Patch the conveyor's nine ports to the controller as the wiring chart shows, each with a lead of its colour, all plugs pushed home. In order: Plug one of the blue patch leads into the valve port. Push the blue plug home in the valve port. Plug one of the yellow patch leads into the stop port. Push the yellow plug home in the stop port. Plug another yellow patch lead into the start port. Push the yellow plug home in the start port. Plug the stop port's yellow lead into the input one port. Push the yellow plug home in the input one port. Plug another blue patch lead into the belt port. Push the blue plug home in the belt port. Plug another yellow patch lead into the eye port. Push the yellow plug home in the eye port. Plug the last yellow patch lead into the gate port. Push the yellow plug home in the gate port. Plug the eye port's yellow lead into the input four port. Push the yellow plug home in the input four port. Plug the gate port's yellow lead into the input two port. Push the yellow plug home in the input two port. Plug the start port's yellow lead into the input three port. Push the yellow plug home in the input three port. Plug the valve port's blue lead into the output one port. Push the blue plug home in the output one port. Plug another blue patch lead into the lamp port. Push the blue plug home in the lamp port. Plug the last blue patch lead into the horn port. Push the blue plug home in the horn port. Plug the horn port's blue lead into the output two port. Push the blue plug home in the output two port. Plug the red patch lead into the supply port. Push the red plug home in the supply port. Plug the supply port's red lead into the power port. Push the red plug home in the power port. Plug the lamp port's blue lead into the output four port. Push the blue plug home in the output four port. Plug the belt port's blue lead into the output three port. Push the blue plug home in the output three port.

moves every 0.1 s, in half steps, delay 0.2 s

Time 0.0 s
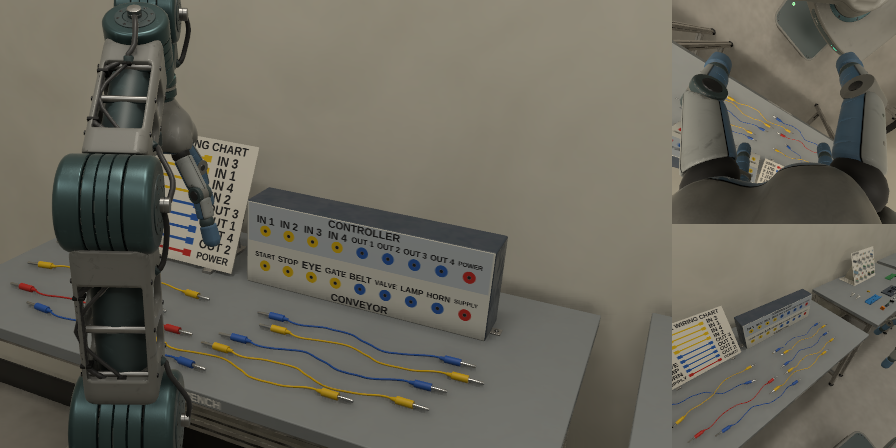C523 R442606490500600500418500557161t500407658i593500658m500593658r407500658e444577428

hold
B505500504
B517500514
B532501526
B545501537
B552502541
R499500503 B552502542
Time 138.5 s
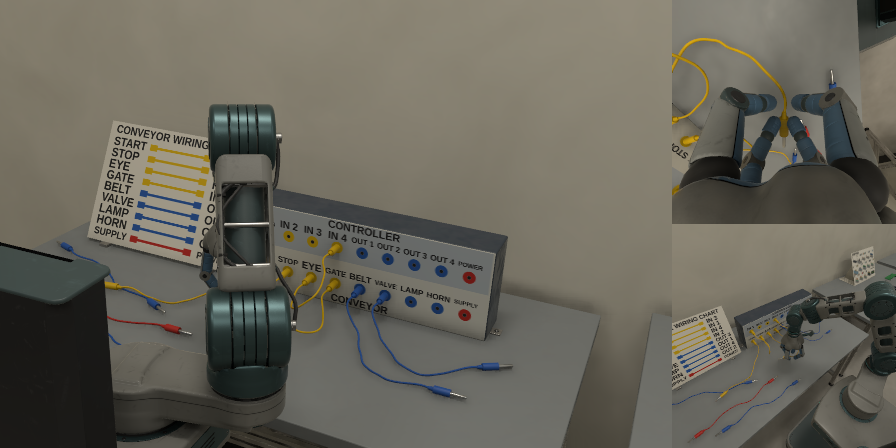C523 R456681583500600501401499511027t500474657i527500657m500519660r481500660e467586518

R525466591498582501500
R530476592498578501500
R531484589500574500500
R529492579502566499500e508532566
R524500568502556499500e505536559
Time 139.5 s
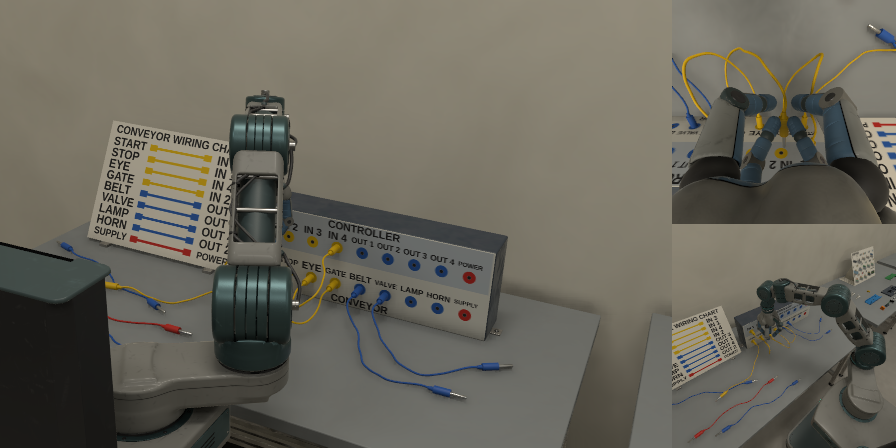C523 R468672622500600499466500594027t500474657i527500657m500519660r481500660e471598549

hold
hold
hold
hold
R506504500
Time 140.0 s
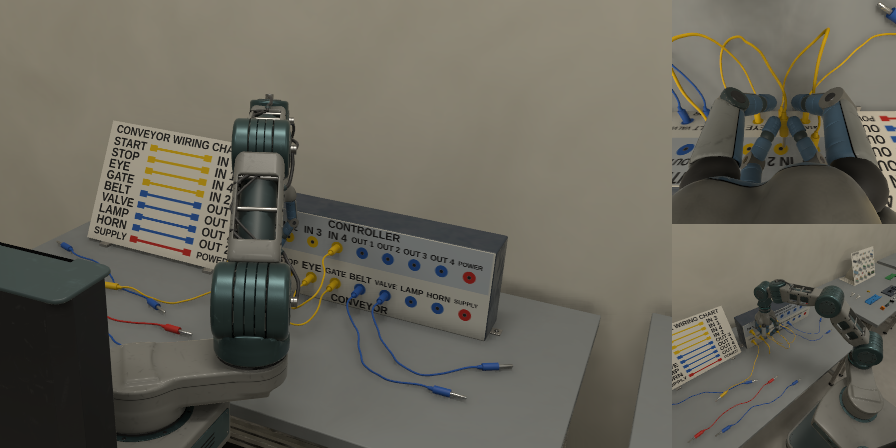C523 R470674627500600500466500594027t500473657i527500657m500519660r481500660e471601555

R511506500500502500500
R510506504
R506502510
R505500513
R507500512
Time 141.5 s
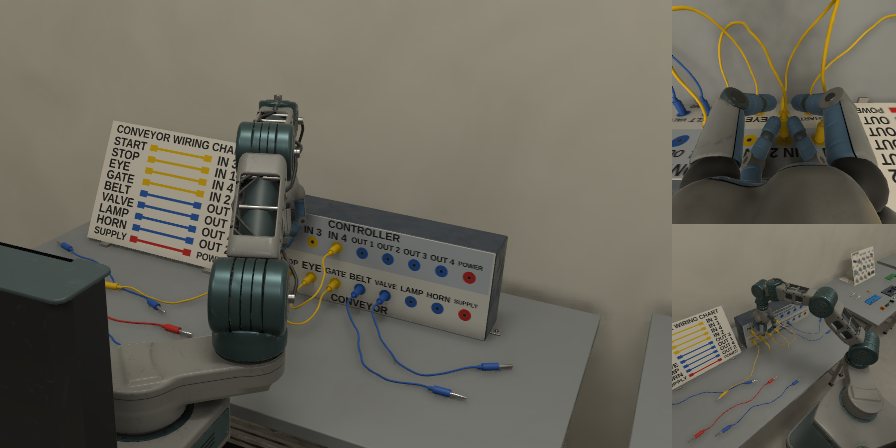C523 R474675632500600500467500594027t500473657i527500657m500519659r481500660e473604560

R501500502500500500500m500498498r503500498
R500500500502500499500m500499499r501500499
R497506497515500494500t500499500i501500500m500501500r499500500
R497514493529500486500t500496500i504500500m500502500r498500500
R496514491536500483500t500496500m500504500r496500500
R498512496534500483500t500499500i501500500
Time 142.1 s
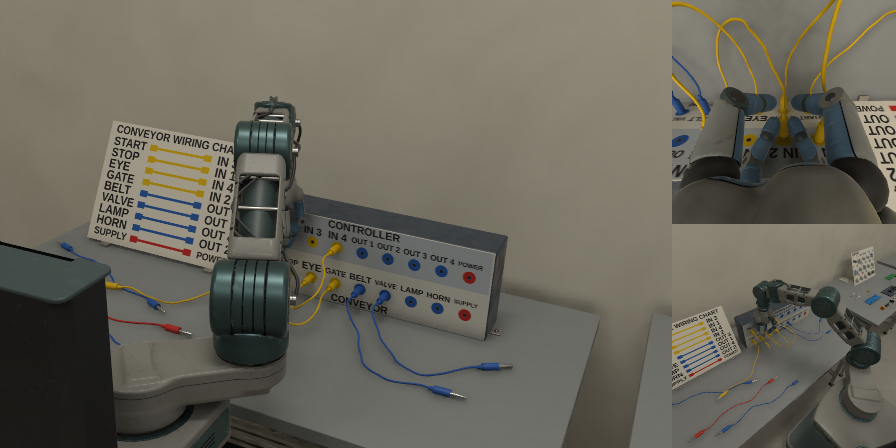C523 R474676632503600507467494594029t500473657i527500657m500521659r479500660e472603558

R502504499523500488500t500502500i498500500
Ri498500500
R500500500
hold
Rt500506500i494500500m500491498r510500498
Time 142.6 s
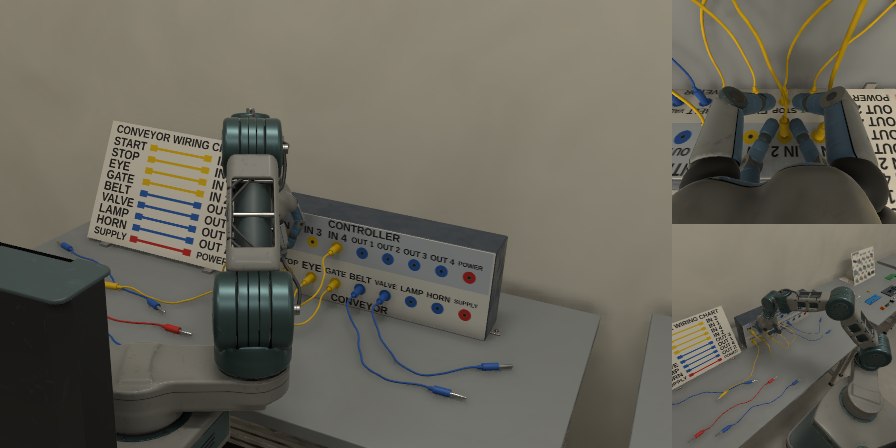C523 R474678632513596527465479591033t500472657i528500657m500524659r476500660e468598545

R497500499500498500500t500512500i488500500
Rt500512500i488500500m500496498r504500498
Rt500500499i497500498m500491496r509500496
Rt500509494i484500491m500473488r527500487
R498500501t500516490i474500483m500463480r538500479
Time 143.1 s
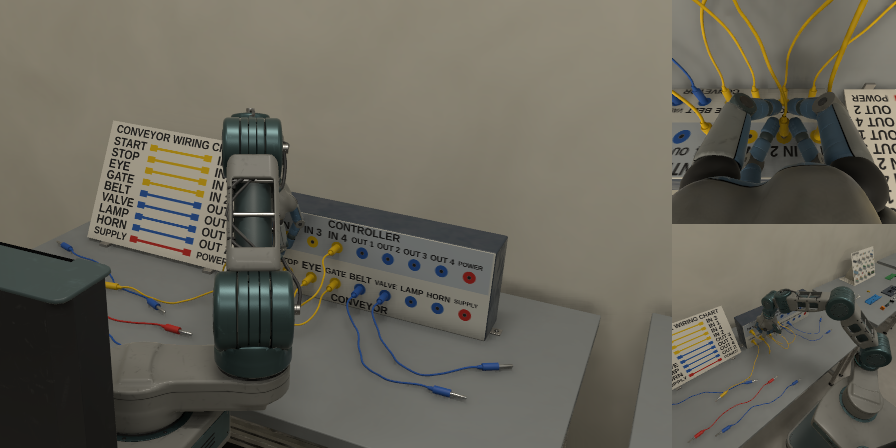C523 R474678632513596527465479591019t500484658i518500658m500522659r478500659e468598545

R498500501t500521488i468500479m500457472r545500471
R500500504i472500480m500457470r545500469
R503500507t500515491i474500482m500458471r544500470
R505500513t500514492i476500483m500460473r542500472
R506500515t500513492i477500484m500461474r540500473
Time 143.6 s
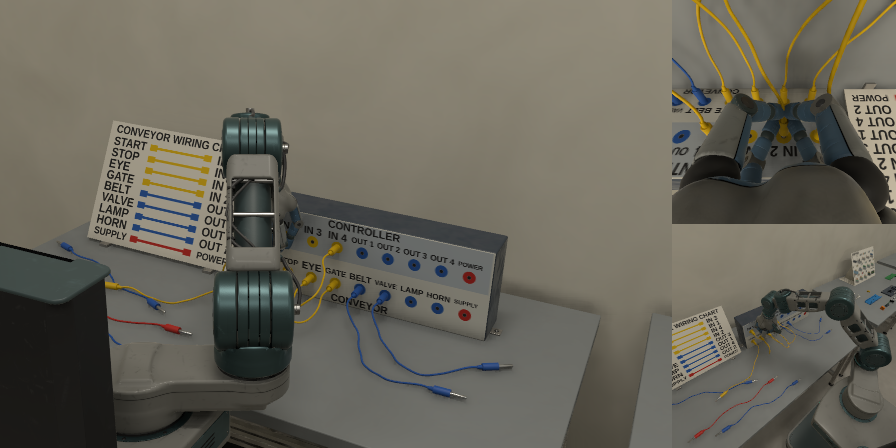C523 R474678632513596527465479591011t500489653i511500654m500518659r481500660e468598545

R507500517t500512492i478500485m500462475r540500474e505512511
R508500518t500512493i479500486m500463476r539500475e504514514
Rm500463477r538500476
R505500511t500511494
Ri480500487m500464477
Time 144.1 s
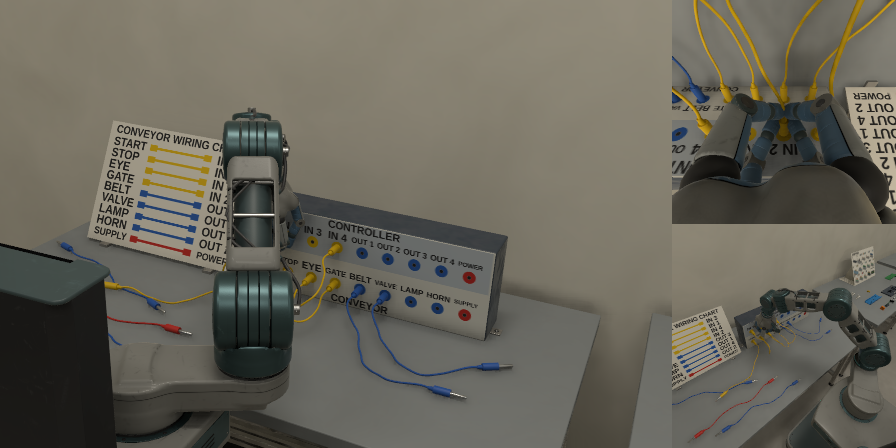C523 R475678634513596526465480591011t500489653i512500654m500518659r481500660e468600547

Rm500464478
Rt500510494i481500488m500465478r537500477
R505500511
R505500513m500465479r536500478
R506500515
R506502515
Rm500466479
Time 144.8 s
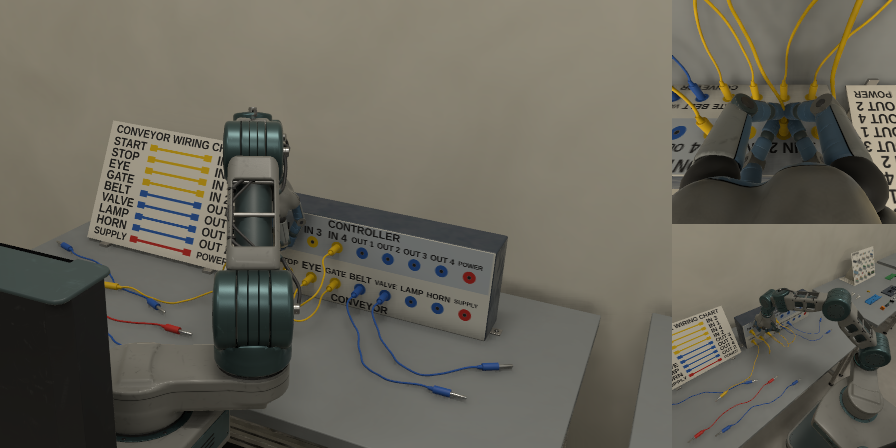C523 R475678635513596526465480591011t500489653i512500654m500518659r481500660e469601548

hold
hold
R500500506t500508496i484500491m500469482r532500481
R497498497t500499500i496500497m500484490r517500490
R488490477t500489503i510500502m500501496r500500496
R476476454t500486504i514500504m500507498r494500498
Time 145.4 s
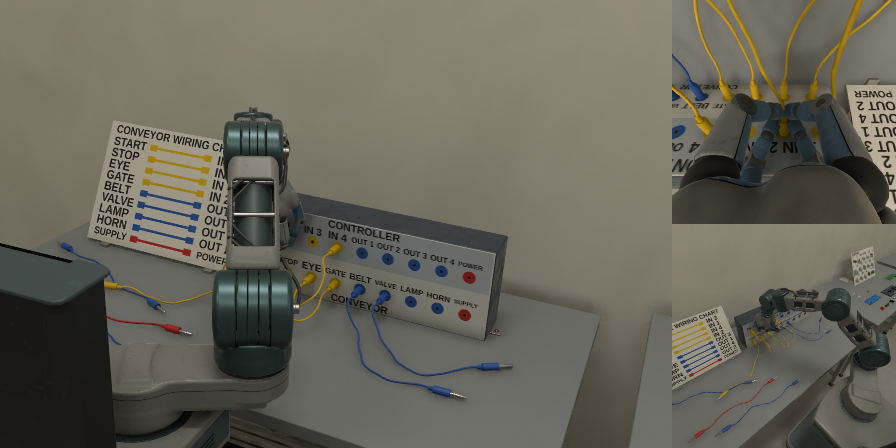C523 R476678635513596526465480591011t500489654i512500654m500518660r481500660e469601548

R464458426498498501500t500486503i515500503m500508498r494500497
R463448422498496501500t500493501i509500502m500507500r495500499
R457462444496484502500t500498501i503500501m500503501
R446480470494470502500t500501500
R426504499490454502500i499500500
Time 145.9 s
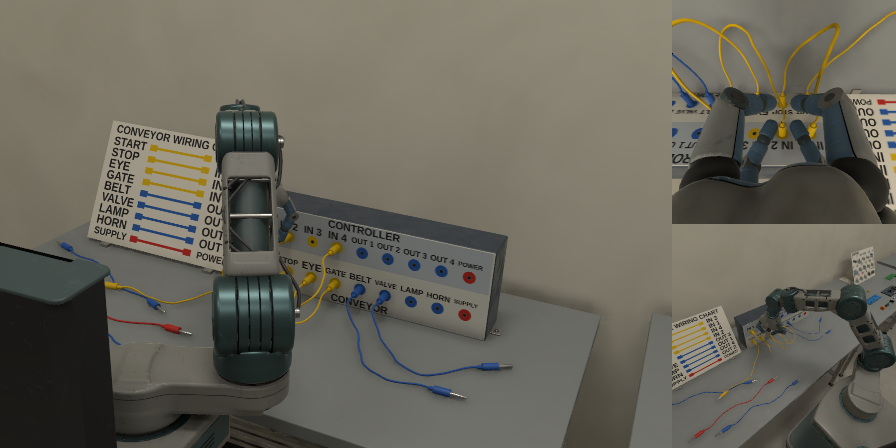C523 R469670622512596527463479591035t500473657i527500657m500526657r474500657e467593535

R406522520487444501500m500499500e480524539
R392534532487438501500
R384536534487434501500
R384536534489432500500
R382536534488432498500
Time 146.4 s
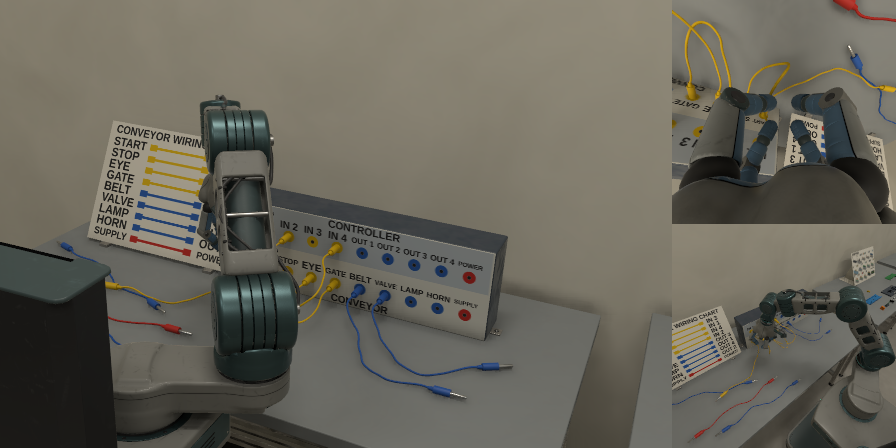C523 R444673623499598520425486565034t500473657i527500658m500526658r474500657e460596543

R381534533490432498500
R380536535491432495500
R381536533493432494500e426552581
R381536533492434492500e420558573
R387534530494436492500
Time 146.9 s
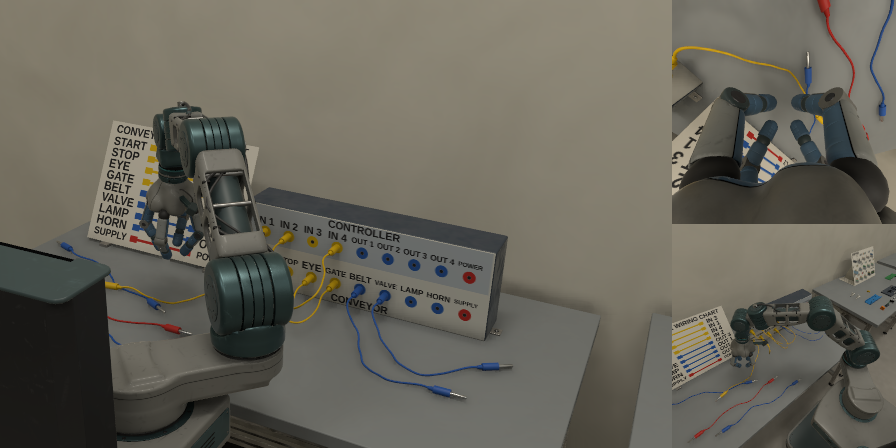C523 R416681631494599509401492515034t500473657i527500658m500526658r474500657e449604560

R395532529497442493500
R408528524498450494500
R428520519498458494500
R459512511500476496500
R486504504
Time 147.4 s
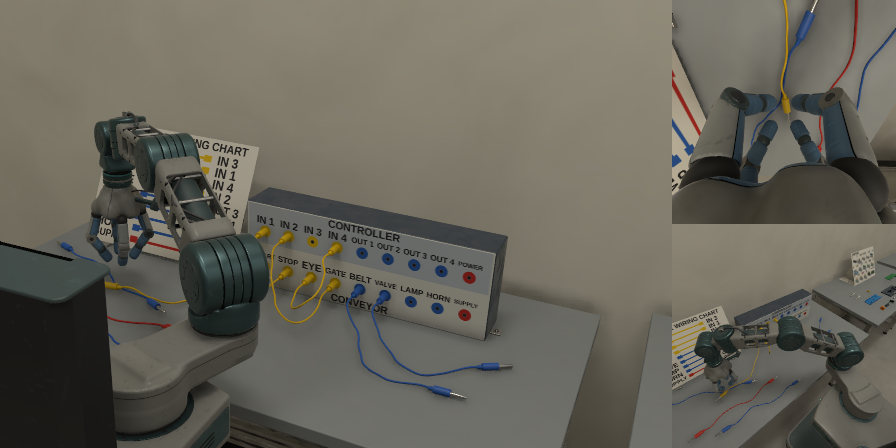C523 R387690638498600500408498460034t500473657i527500658m500526658r474500657e427617578

R500498500
hold
R502504499
R517526495
R531550491501500502500
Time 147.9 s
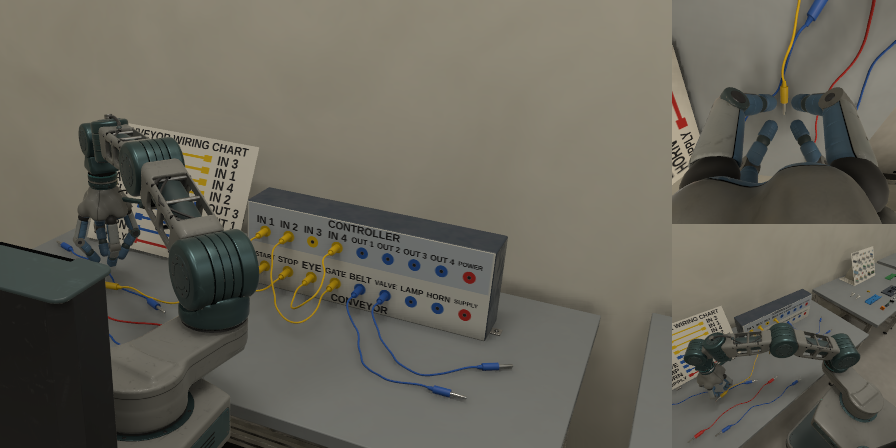C523 R382691640500600500413500451034t500474657i527500658m500526658r474500657e421619580

R531558491
R521552493500498500500e514522496
R509542496e508522494
R506532498
R501516497
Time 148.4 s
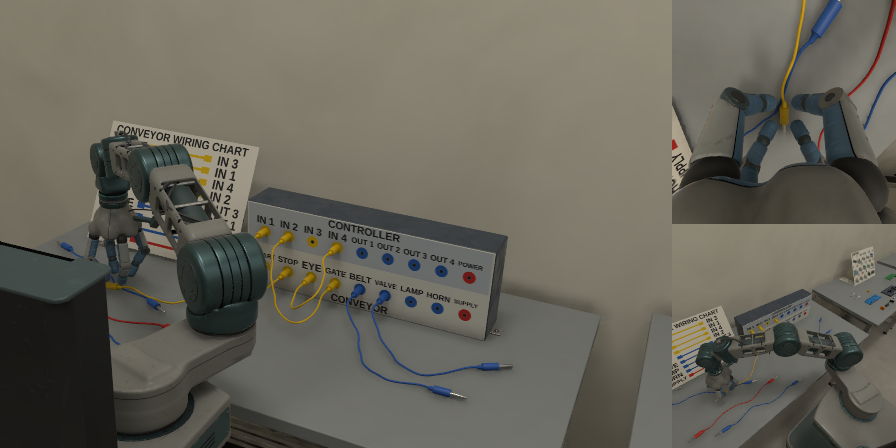C523 R388702638500600500413500450034t500474657i527500658m500526658r474500657e425622579

R500506494
R496500486
R496498480
R494500476
R493500479
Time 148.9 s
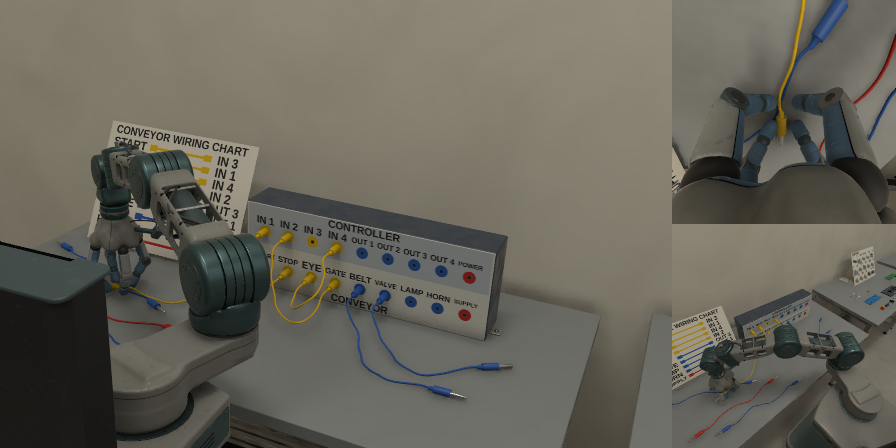C523 R388707637500600500414500450034t500474657i527500658m500526658r474500657e426624578

R496500486
R499500498r500500501
R501500502
hold
hold
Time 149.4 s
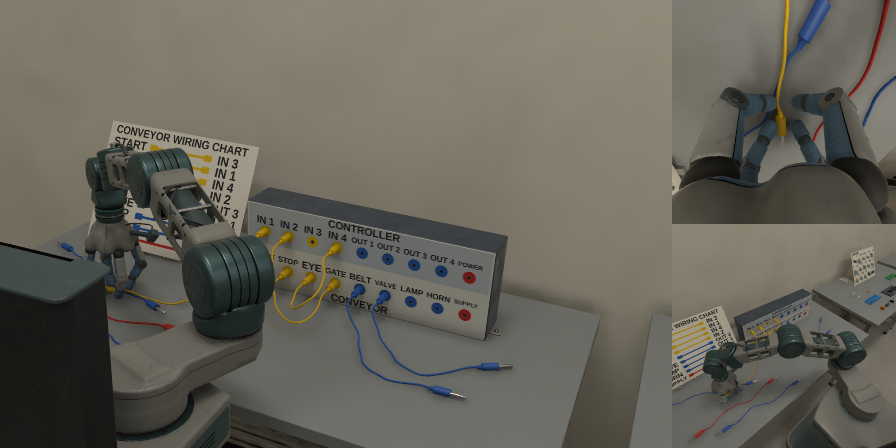C523 R387707633500600500413500450034t500474657i527500658m500526658r473500657e426623575

hold
hold
hold
hold
R500500496
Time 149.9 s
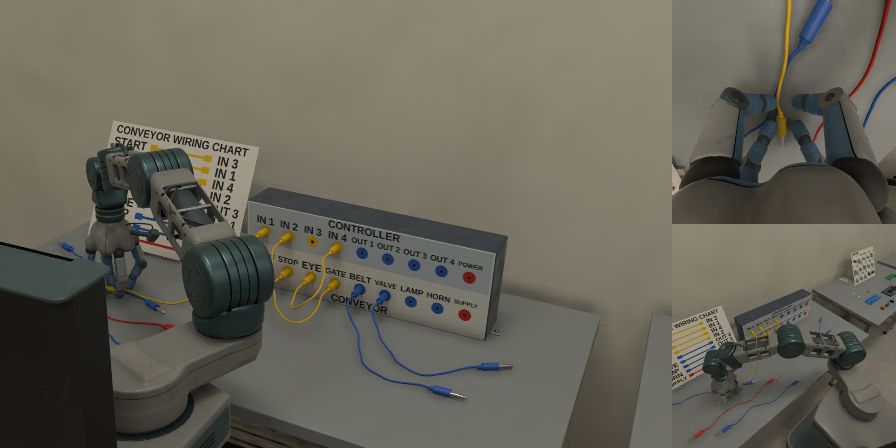C523 R387707633500600500413500450034t500474657i527500658m500526658r473500658e426623575

R501498491
R500498485
R498500479
R495500478
R494500481
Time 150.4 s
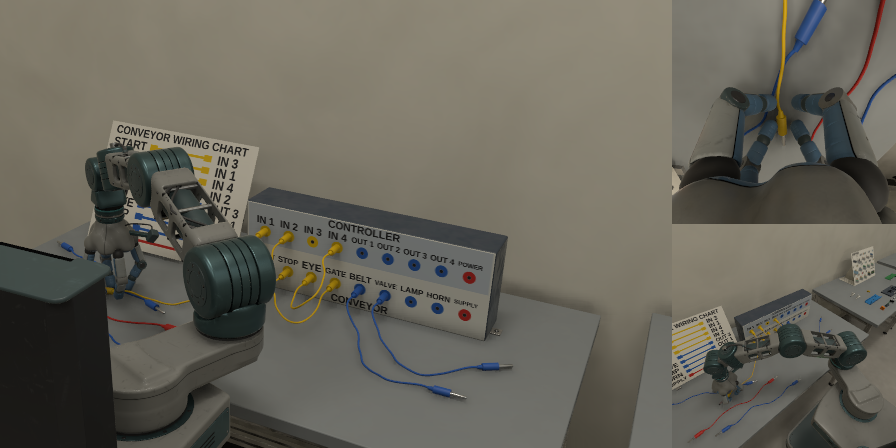C523 R387706631500600500414500450034t500474657i527500658m500526658r473500658e426622574

hold
R501500502
hold
hold
hold
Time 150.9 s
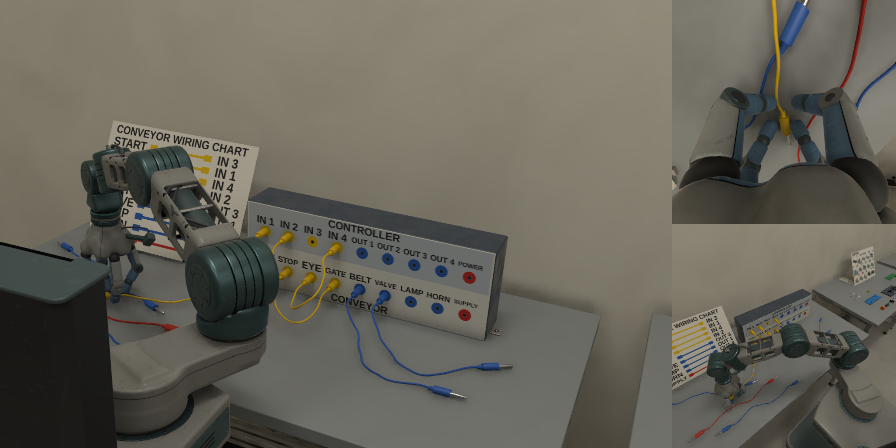C523 R386707628500600500413500450034t500474657i527500658m500526658r473500658e426621572

hold
R500500500500490500500
R502502499500480500500
R504504498500478500500
R504504500500482500500
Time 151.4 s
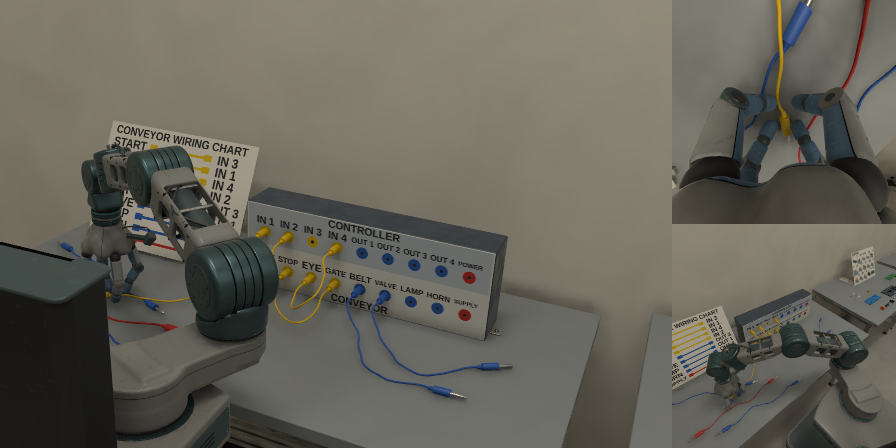C523 R386707628500600500416500446034t500474657i527500658m500526658r473500658e426621572

R503502501500490500500
hold
hold
Rm500493501r507500501
hold
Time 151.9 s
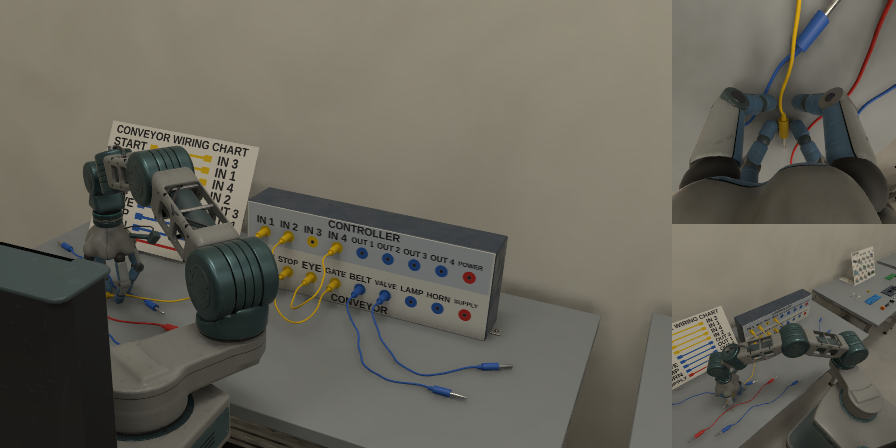C523 R387707628500600500422500437034t500474657i527500658m500526658r473500658e427621572

Rm500492500r508500500
Rm500493498r508500498
Rm500489497r512500496
Rm500488496r513500495
Rm500487495r514500494
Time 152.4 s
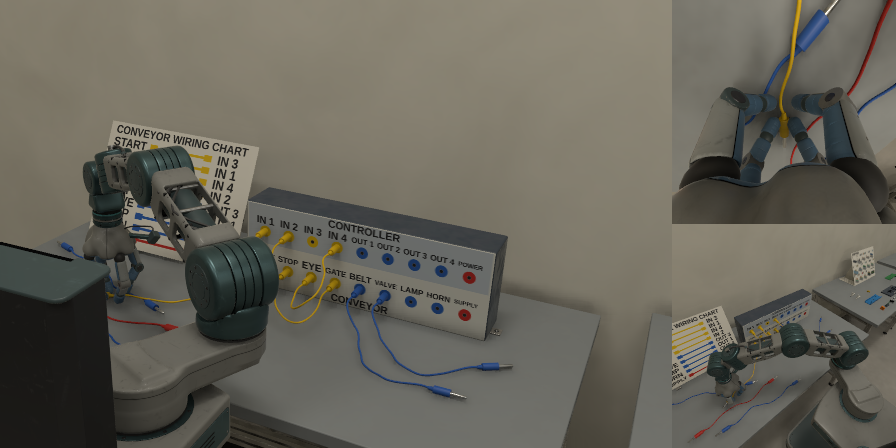C523 R387707628500600500422500437028t500474657i527500658m500520659r480500659e427621572

Rm500485493r515500493
Rm500485493
Rr515500493
hold
hold
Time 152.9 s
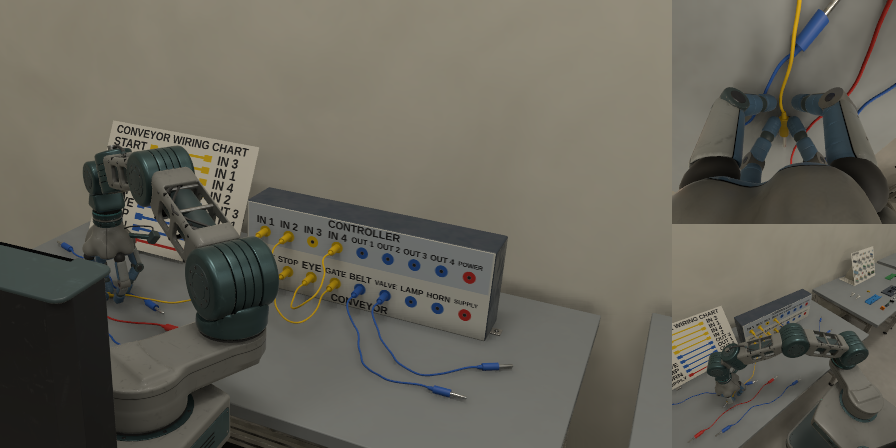C523 R387707628500600500422500437027t500474657i527500658m500519659r481500659e427621572

R500496500
R500488500
R500474500
R499464498e504490494
R499456498
R500452500
R500468500
